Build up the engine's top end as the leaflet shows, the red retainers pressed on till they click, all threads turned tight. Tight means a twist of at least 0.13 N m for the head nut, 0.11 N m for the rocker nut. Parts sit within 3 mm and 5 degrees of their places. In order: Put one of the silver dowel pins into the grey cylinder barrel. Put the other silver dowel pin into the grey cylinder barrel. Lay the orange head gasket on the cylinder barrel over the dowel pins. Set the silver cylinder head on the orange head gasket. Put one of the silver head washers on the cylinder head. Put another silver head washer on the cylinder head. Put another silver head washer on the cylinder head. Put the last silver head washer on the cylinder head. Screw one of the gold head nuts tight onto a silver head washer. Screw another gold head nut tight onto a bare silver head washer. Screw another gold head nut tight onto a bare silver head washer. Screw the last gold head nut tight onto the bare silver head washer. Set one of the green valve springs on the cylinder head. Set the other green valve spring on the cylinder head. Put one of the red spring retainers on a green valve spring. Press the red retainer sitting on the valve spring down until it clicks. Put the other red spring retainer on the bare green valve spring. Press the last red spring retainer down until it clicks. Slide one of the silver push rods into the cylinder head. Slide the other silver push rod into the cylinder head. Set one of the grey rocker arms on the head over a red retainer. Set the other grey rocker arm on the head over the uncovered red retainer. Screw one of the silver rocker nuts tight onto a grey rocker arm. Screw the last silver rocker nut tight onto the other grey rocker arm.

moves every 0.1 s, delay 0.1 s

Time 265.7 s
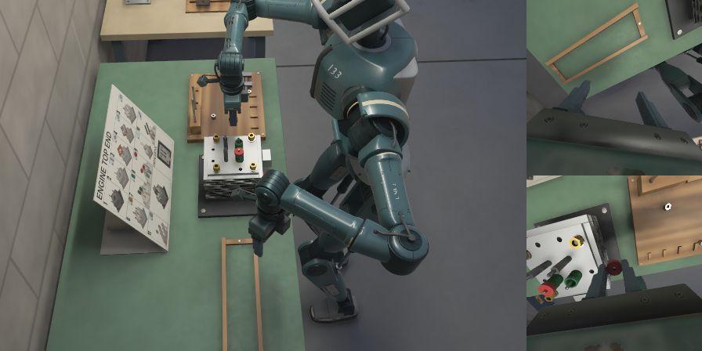C552 R486803543500600500495500600026e491755617 L510795434500600500561500579082e577751402

R509473461
R507479466
R505489474
R504497482
R502500491
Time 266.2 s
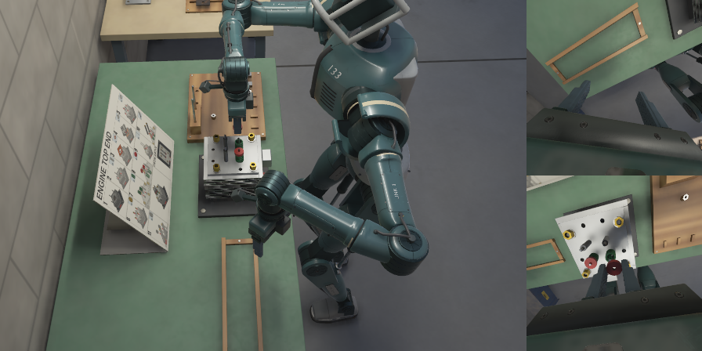C552 R489794526501600500495500600026e487750600 L510795434500600500561500579082e577751402

hold
hold
R500506500
R500513500
R501515500
